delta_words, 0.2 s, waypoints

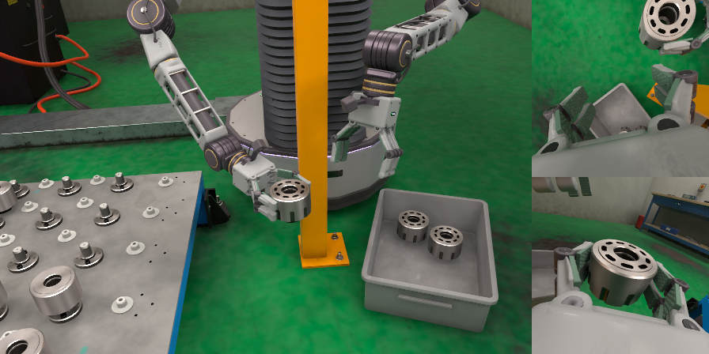R 13 554 789, 66 14 -74, -74 0 -67, 87. L 165 482 794, -21 94 -26, -76 1 65, 98. Camera 901, -4 53 85, 100 7 0

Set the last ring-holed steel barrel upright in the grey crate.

R right 55 up 6 away 2 ccw 9 close 10 L left 10 up 2 near 2 tipaway 0
